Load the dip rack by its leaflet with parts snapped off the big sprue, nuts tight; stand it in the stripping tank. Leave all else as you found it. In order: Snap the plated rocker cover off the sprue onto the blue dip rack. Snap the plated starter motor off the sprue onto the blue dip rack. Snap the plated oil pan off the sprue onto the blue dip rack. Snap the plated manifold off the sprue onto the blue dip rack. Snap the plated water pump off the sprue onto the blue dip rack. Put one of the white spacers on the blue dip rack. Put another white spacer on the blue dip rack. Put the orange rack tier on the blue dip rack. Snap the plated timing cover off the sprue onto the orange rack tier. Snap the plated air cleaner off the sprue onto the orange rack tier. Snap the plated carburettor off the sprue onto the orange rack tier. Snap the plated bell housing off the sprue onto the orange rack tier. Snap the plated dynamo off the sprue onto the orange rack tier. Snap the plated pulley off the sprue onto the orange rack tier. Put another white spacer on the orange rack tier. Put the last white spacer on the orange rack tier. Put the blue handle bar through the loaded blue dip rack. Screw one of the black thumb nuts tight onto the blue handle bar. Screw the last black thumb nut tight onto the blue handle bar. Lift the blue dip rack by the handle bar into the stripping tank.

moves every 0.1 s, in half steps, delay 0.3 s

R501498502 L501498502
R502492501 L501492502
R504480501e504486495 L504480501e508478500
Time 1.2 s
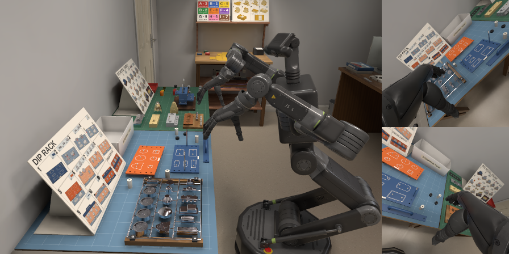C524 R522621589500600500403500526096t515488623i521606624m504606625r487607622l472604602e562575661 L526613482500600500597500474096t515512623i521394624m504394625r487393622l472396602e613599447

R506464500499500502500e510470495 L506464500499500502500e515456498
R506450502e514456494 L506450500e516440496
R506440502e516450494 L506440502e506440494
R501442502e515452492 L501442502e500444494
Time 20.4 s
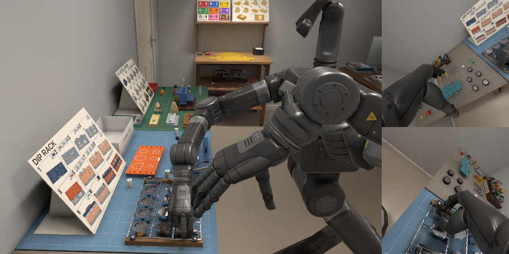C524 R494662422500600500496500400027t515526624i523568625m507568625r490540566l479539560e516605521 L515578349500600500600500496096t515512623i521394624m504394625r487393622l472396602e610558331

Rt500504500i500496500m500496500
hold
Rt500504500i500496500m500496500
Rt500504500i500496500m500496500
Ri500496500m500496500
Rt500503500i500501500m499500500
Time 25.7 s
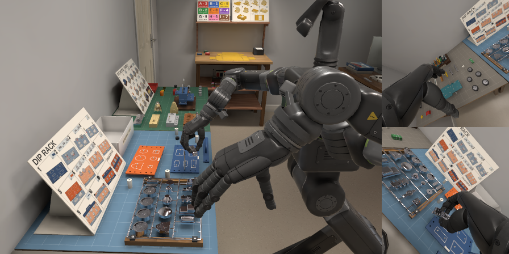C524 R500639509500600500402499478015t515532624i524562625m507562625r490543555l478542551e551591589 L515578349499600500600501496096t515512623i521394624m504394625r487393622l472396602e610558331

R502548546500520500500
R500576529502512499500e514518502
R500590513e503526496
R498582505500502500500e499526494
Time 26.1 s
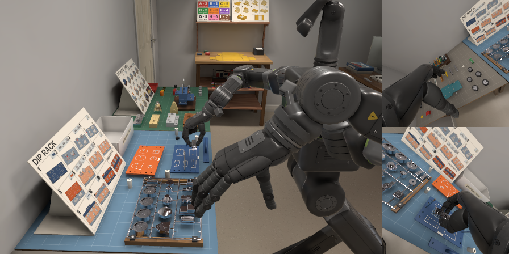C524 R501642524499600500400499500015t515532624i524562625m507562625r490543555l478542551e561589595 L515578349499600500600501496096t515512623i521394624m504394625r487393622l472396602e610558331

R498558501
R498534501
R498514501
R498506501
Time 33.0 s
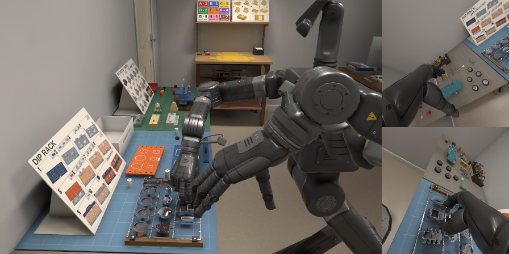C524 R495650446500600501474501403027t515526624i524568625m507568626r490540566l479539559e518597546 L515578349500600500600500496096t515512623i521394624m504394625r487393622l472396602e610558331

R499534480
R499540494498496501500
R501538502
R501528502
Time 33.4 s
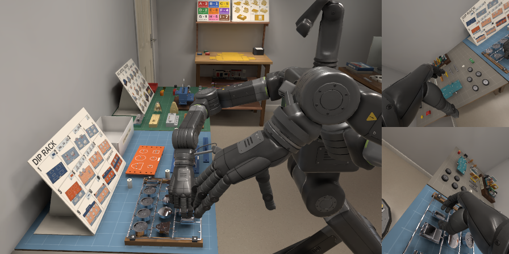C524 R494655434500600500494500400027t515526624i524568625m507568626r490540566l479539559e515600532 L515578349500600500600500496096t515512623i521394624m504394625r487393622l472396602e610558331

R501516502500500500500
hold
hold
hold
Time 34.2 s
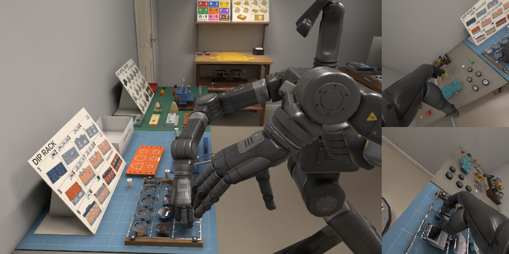C524 R495662432500600500496500400026t515527624i524568625m507568626r490540566l479539559e517604530 L515578349500600500600500496096t515512623i521394624m504394625r487393622l472396602e610558331

Rt500506500i500495500m500494500
Ri500495500m500494500
Rt500500499i500494500m499499499
Rt500509497i499497499m499495497
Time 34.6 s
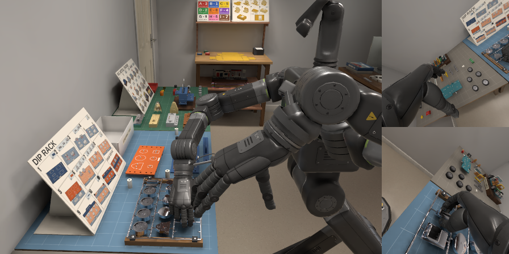C524 R494663433500600500496500400013t515532625i524561626m507560626r490540566l479539559e517604530 L515578349500600500600500496096t515512623i521394624m504394625r487393622l472396602e610558331

Rt502521492i498492496m499490494r500500498l500500498
Rt503531487i497487494m499485493r500500497
Rt504532486i497486494m499484492l501500497
Rr500500497
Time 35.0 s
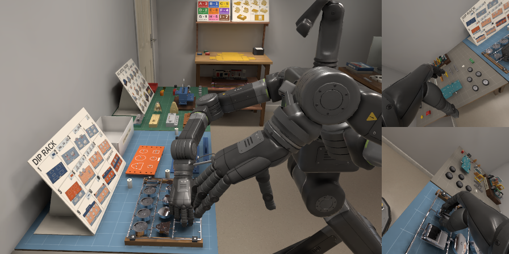C524 R494663433500600500496500400011t515533625i524558626m506559626r490540566l479539559e517604530 L515578349500600500600500496096t515512623i521394624m504394625r487393622l472396602e610558331

Rr500500497l501500498
Ri498485494l500500498
Rr500500497l500500498
hold
Rr500500497l500501498
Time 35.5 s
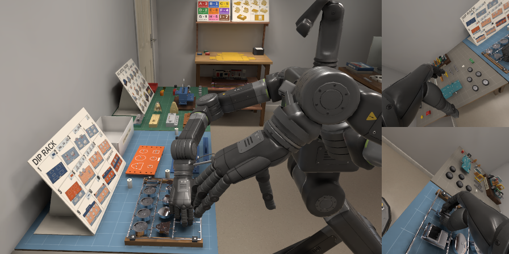C524 R494663433500600500496500400008t515535624i523558625m507558625r490540562l479539556e517605531 L515578349500600500600500496096t515512623i521394624m504394625r487393622l472396602e610558331

R501496502
hold
Rr499501499l500501498
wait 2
R501490502r500501499l500501499e495488498
R501482502
R501472502
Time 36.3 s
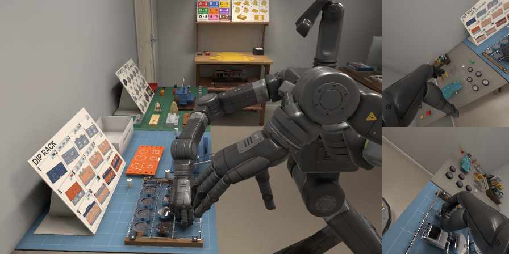C524 R494663433500600500496500400008t515535624i524558625m507558625r490541557l479541551e517605531 L514578349500600500600500496096t515512623i521394624m504394625r487393622l472396602e610558331

R504470503r500502499
R503482501
hold
R498496501
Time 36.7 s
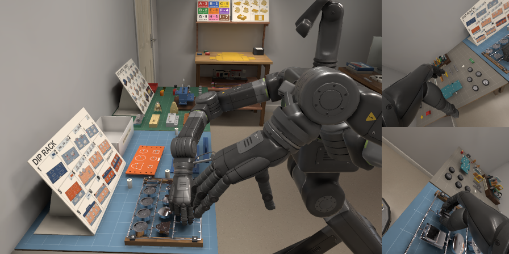C524 R494660433500600500496500400008t515535624i524558625m507558626r490542556l478542551e516602531 L514578349500600500600500496096t515512623i521394624m504394625r487393622l472396602e610558331

R499498503
hold
hold
hold
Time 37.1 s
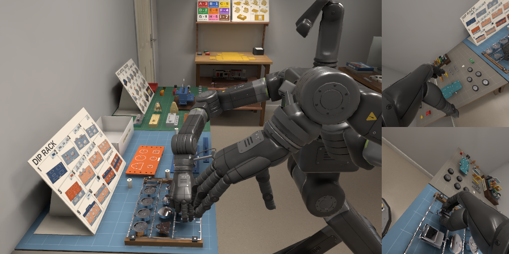C524 R495658433500600500496500400008t515535624i524558625m507558626r490543556l478542550e515601531 L515578349500600500600500496096t515512623i521394624m504394625r487393622l472396602e610558331

hold
hold
R501500502
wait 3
R493482508500502500500t503527488i497487494m499486493
R483466515500506500500t502522491i498489495m499488494
R460466533500516500500t502519493i498491496m499490495
R440480551500524500500t502516494i499492497m498491496
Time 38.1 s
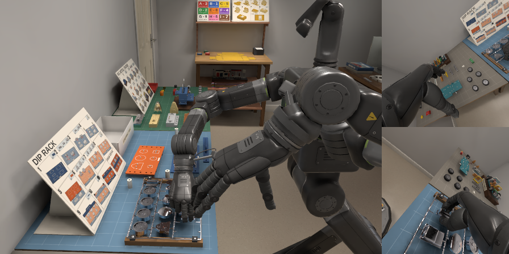C524 R495658433500600500496500400008t515535624i524558625m507558626r490543556l478542550e516601531 L515578349500600500600500496096t515512623i521394624m504394625r487393622l472396602e610558331

R418490569500532500500t501515495i498493498
R409494575500536500500t501513496m499492497e505486538
R408496580500540500500t501512496i499493498e507486537
R411494583500540500500i499494498e506484535
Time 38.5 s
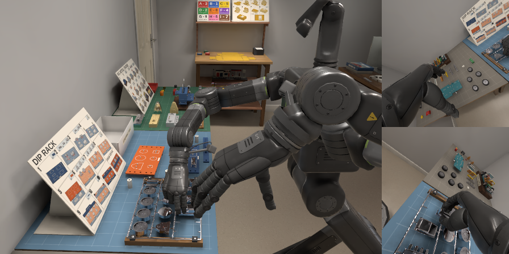C524 R488653438500600500487500401009t515535624i524559625m507559626r490543556l478542550e515599535 L515578349500600500600500496096t515512623i521394624m504394625r487393622l472396602e610558331

R424494586500540500500t501512496m499493497
R439494585498540501500
R453494587499542503500t501511497
R463494589501544502500m500494497
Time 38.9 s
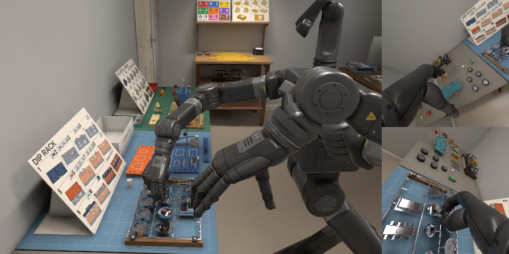C524 R470652453500600500463500407009t515534624i524559625m507558626r490543556l478542550e517596543 L514578349500600500600500496096t515512623i521394624m504394625r487393622l472396602e610558331

R474494588500542500500
R484496587500542500500
R500496589500542500500t500511497i500495499
R516496588502542499500e537490562
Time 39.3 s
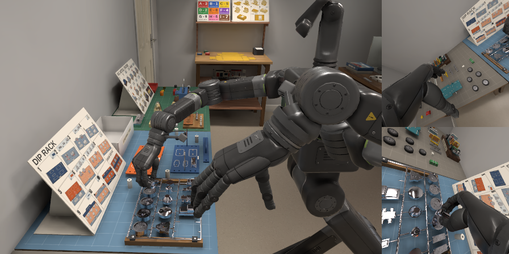C524 R460651469500600500438500421010t515534624i523559625m506558626r490543556l478542550e519595552 L514578349500600500600500496096t515512623i521394624m504394625r487393622l472396602e610558331

R526494587500542500500e539488563
R536494589500542500500
R547496588500542500500
R559496589502542499500
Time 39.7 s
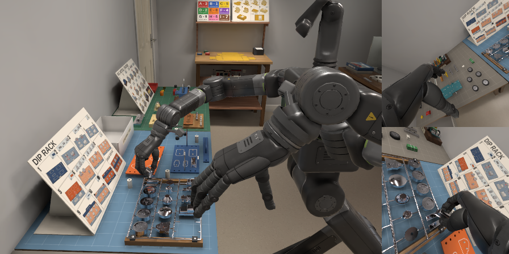C524 R459651486500600500419500442010t515534625i524559625m507558626r490543556l478542550e525594563 L514578349500600500600500496096t515512623i521394624m504394625r487393622l472396602e610558331

R573496587500540500500
R585496584499540498500
R591496583499538498500
R589498579501536497500
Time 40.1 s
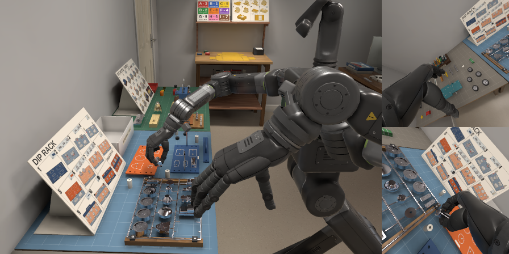C524 R467650503499600500406499467010t515534625i524558626m507558626r490543556l478542550e535593576 L515578349500600500600500496096t515512623i521394624m504394625r487393622l472396602e610558331

R576510566501530497500e564488540
R557526550501524497500
R534550530501514497500
R517566516
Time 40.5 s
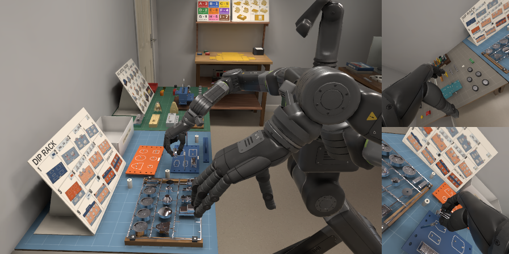C524 R483649519499600500400499492010t515534625i524558626m507558626r490543556l478542550e550592588 L515578349500600500600501496096t515512623i521394624m504394625r487393622l472396602e610558331

R503556507500502500500
R499534503
R498514501
R500506500
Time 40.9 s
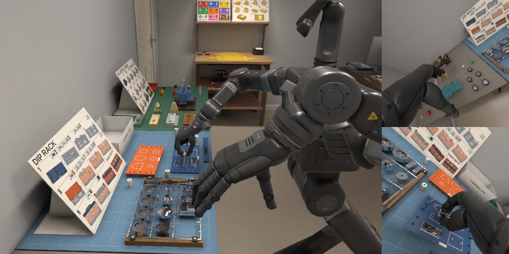C524 R492657526500600500400500503010t515534625i524558626m507558626r490543556l478542550e557593592 L515578349499600500600501496096t515512623i521394624m504394625r487393622l472396602e610558331

hold
hold
R498500501
hold
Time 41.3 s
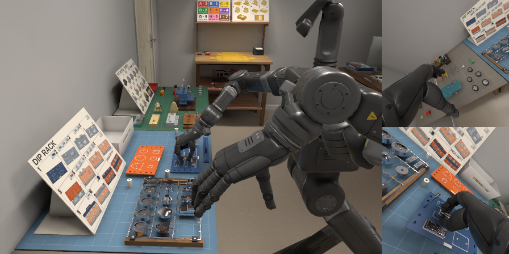C524 R492662526500600500400500504010t515534625i524558626m507558626r490543556l478542550e557596591 L515578349499600500600501496096t515512623i521394624m504394625r487393622l472396602e610558331

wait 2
R498502501
R496504502500502500500
R496508502
R498508501
R500510500t501511497i498495498m499495498
R500510500
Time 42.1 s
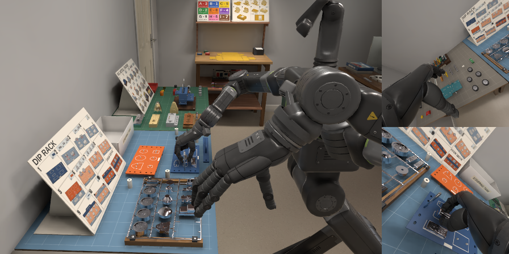C524 R492662526500600500400500504010t515534625i524558626m507558626r490543556l478542550e557596591 L515578349499600500600501496096t515512623i521394624m504394625r487393622l472396602e610558331

hold
R498502501
hold
hold
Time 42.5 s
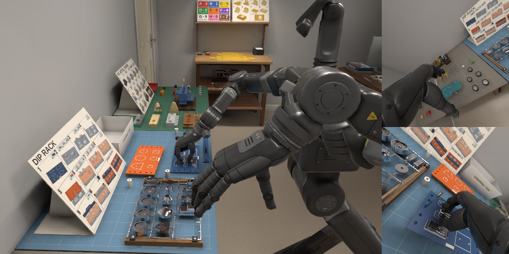C524 R492664526500600500400500505010t515534625i523559625m506558626r490543556l478542550e557597591 L515578349499600500600501496096t515512623i521394624m504394625r487393622l472396602e610558331

hold
hold
R496500502
hold
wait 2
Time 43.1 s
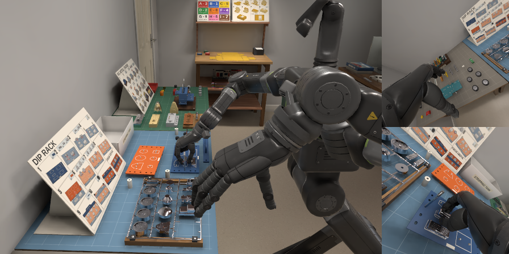C524 R491664526500600500400500505010t515534625i523559625m506558626r490543556l478542550e557597591 L515578349499600500600501496096t515512623i521394624m504394625r487393622l472396602e610558331

Rt500506498i500497499m500497499
R496498502t501500500i500501500m500499500
Rt500499500m500501500
R494498501t500499500i500502500m500502500
Rt500499500i500503500m500503500
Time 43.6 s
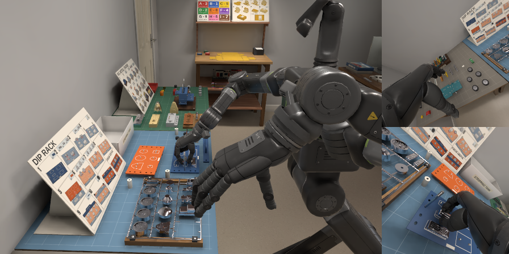C524 R491664526500600500400500505010t515533625i523558625m506559626r490543556l478542550e557597591 L515578349499600500600501496096t515512623i521394624m504394625r487393622l472396602e610558331

R496498502t500498500i500503500m500503500
Rt500496499i500505500m500506499r500498504l500498503
Rt500496499l500499503
Rt500498499r500498507l501498506
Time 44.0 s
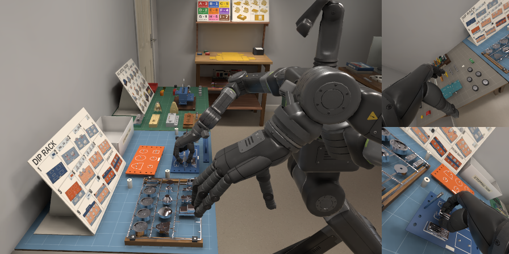C524 R491664526500600500400500505016t515530625i523561625m506561626r490543556l478542550e556597591 L515578349499600500600501496096t515512623i521394624m504394625r487393622l472396602e610558331

Rm500501500r500500504l501499503
Rr500500504l501498503
R500496500t500501500l500499503
R498488501r500500502l500500503
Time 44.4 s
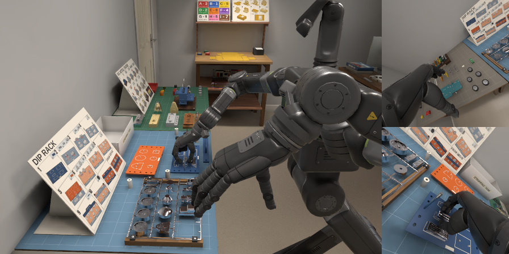C524 R490664526500600500400500505024t515527624i523565625m506566625r490541561l478540555e557597591 L515578349499600500600501496096t515512623i521394624m504394625r487393622l472396602e610558331

R498478501r500500502l500500502
R498468501l500500501
R497454499r500499501
R495436498500498500500r500499501e495470504
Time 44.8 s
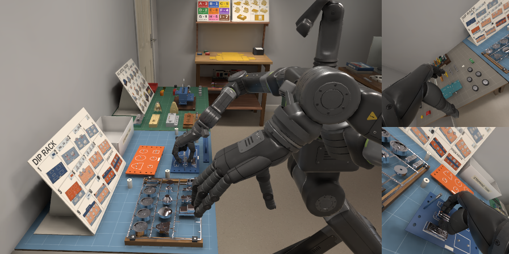C524 R490663526499600500400499505023t515528624i523565625m506566625r490541564l479539559e557597591 L515578349499600500600501496096t515512623i521394624m504394625r487393622l472396602e610558331

R484436490500494500500t500493500i500507500m500506500
R468452475500486500500m500507500
R448478456499478498500
R427494440499470498500
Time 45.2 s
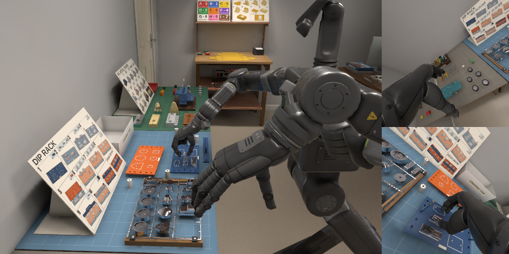C524 R490653526499600500400499504023t515528624i523566625m506566625r490540566l478539559e556593592 L515578349499600500600501496096t515512623i521394624m504394625r487393622l472396602e610558331

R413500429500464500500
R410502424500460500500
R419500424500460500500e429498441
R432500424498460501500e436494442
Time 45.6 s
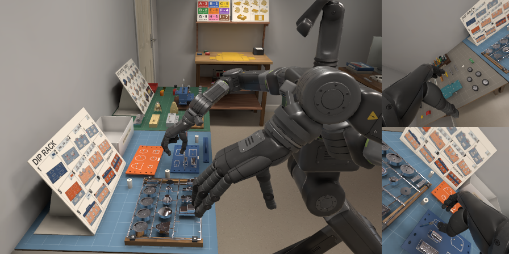C524 R479649516500600500401500488036t515521624i523572625m506573625r490540566l478539559e548592587 L515578349499600500600501496096t515512623i521394624m504394625r487393622l472396602e610558331

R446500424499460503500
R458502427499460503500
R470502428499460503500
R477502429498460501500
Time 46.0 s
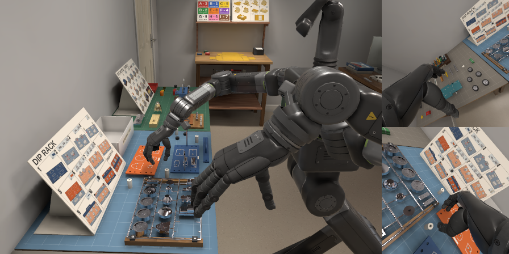C524 R466649503501600500406501465037t515521624i523572625m506573625r490540566l478539559e535592576 L514578349500600500600500496096t515512623i521394624m504394625r487393622l472396602e610558331

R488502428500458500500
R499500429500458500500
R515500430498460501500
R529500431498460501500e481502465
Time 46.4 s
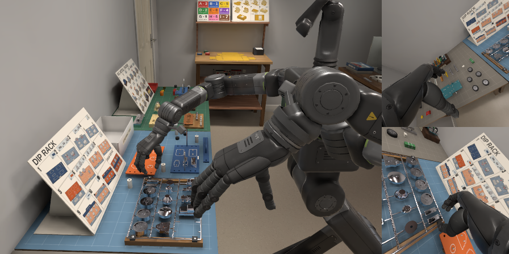C524 R459650486500600500421500438037t515521624i523572625m506573625r490540566l478539559e526592565 L515578349500600500600500496096t515512623i521394624m504394625r487393622l472396602e610558331

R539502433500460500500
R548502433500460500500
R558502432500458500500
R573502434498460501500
